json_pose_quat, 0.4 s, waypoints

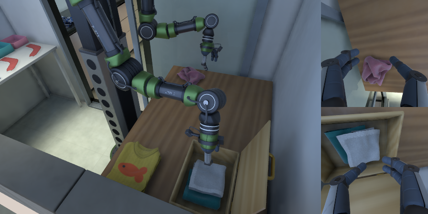R 590 -288 166, 13 17 -98, -11 98 15, 36, tips 0 -27 145, 12 26 147, -12 26 146. L 384 301 166, 17 20 -97, -19 -95 -23, 70, tips 0 44 145, 12 -43 147, -12 -43 147. Base. Camera 659 -713 813, -39 61 -69, 87 48 -7
{"right": {"position": [0.590, -0.288, 0.166], "rotation": [0.070, -0.049, 0.993, 0.081], "gripper": 0.036, "thumb": [0.000, -0.027, 0.145], "index": [0.012, 0.026, 0.147], "middle": [-0.012, 0.026, 0.146]}, "left": {"position": [0.384, 0.301, 0.166], "rotation": [0.108, -0.986, 0.107, -0.075], "gripper": 0.070, "thumb": [0.000, 0.044, 0.145], "index": [0.012, -0.043, 0.147], "middle": [-0.012, -0.043, 0.147]}, "base": [0.000, 0.000, 0.000]}

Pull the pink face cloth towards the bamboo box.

{"right": {"position": [0.590, -0.242, 0.156], "rotation": [0.167, 0.105, 0.966, 0.170], "gripper": 0.037, "thumb": [0.000, -0.028, 0.145]}, "left": {"position": [0.395, 0.300, 0.147], "rotation": [0.154, -0.937, 0.293, -0.109], "gripper": 0.062, "thumb": [0.000, 0.040, 0.145], "index": [0.012, -0.038, 0.146], "middle": [-0.012, -0.038, 0.147]}}
